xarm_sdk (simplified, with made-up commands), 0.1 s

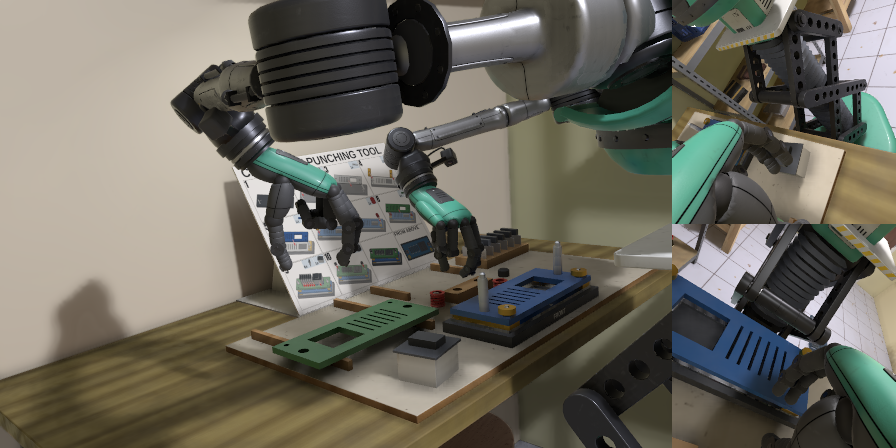R 396 -25 898, 0 0 -100, -99 14 0, 35, tips 14 22 124, 24 72 125, 6 72 125, -10 40 66, -22 39 59. L 341 330 1003, -1 0 -100, 64 77 -1, 53, tips 15 -13 124, 24 -81 125, 6 -81 125, -10 -40 66, -21 -39 60. Base. Camera -220 815 1178, 72 -67 -18, -69 -72 -9
right.set_servo_cartesian([396.2, -24.6, 898.2, 179.9, 0.0, -98.3])
right.set_gripper_position(309)
right.move_thumb(14.4, 22.2, 124.3)
right.move_index(24.0, 71.9, 125.4)
right.move_middle(6.3, 72.2, 125.4)
right.move_ring(-9.7, 40.0, 65.8)
right.move_little(-21.6, 38.7, 59.4)
left.set_servo_cartesian([341.1, 329.7, 1002.6, -179.7, -0.2, 140.0])
left.set_gripper_position(467)
left.move_thumb(15.0, -13.1, 124.4)
left.move_index(23.8, -80.9, 125.3)
left.move_middle(5.8, -80.7, 125.2)
left.move_ring(-9.9, -40.3, 65.8)
left.move_little(-21.5, -38.6, 59.6)
base.move(0.0, 0.0, 0.0)

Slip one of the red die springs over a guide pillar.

right.set_servo_cartesian([422.3, -35.9, 885.8, 180.4, 0.1, -107.3])
right.set_gripper_position(312)
right.move_thumb(14.5, 22.2, 124.4)
right.move_index(23.3, 72.0, 124.9)
right.move_middle(6.6, 72.9, 124.7)
right.move_ring(-9.8, 39.9, 65.8)
right.move_little(-20.6, 38.8, 59.4)
left.set_servo_cartesian([340.8, 329.5, 1002.2, -179.7, -0.2, 140.0])
left.move_thumb(15.0, -13.6, 124.3)
left.move_index(23.6, -81.3, 125.3)
left.move_middle(6.2, -80.7, 125.0)
left.move_ring(-9.9, -40.3, 65.4)
left.move_little(-20.9, -38.6, 59.0)
base.move(0.0, 0.1, 0.0)
